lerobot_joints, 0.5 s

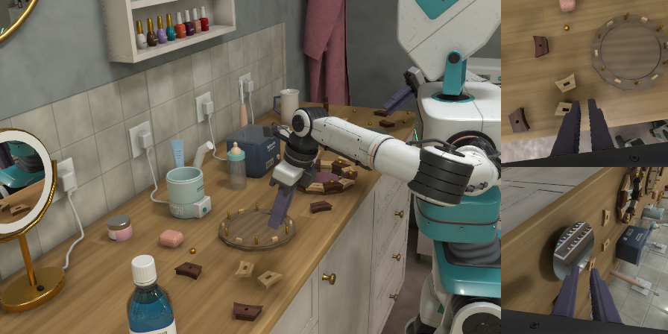R joints 107 136 -86 86 -49 92 -170, 197 -609 119, 72 41 -56, 42 39 82, 19. L joints 138 65 -123 114 -78 76 -152, 467 298 130, 31 -9 -94, -29 -96 0, 14. Torso joints 396. Base. Camera 276 1338 715, 21 -90 -39, -98 -21 -5
{"right_j1.pos": 107.4, "right_j2.pos": 135.9, "right_j3.pos": -85.6, "right_j4.pos": 85.8, "right_j5.pos": -49.3, "right_j6.pos": 92.2, "right_j7.pos": -170.4, "right_grip.pos": 15, "left_j1.pos": 137.5, "left_j2.pos": 65.1, "left_j3.pos": -123.2, "left_j4.pos": 113.8, "left_j5.pos": -77.6, "left_j6.pos": 75.9, "left_j7.pos": -152.2, "left_grip.pos": 11, "t1.pos": 396.1, "forward.pos": 0.0, "left.pos": 0.0, "turn_left.pos": 0.0}

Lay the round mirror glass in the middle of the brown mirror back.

{"right_j1.pos": 123.1, "right_j2.pos": 137.4, "right_j3.pos": -93.5, "right_j4.pos": 74.4, "right_j5.pos": -52.4, "right_j6.pos": 101.5, "right_j7.pos": -172.6, "right_grip.pos": 15, "left_j1.pos": 137.6, "left_j2.pos": 64.9, "left_j3.pos": -123.1, "left_j4.pos": 113.7, "left_j5.pos": -77.5, "left_j6.pos": 76.1, "left_j7.pos": -152.2, "left_grip.pos": 11, "t1.pos": 395.0, "forward.pos": 0.0, "left.pos": 0.0, "turn_left.pos": 0.0}
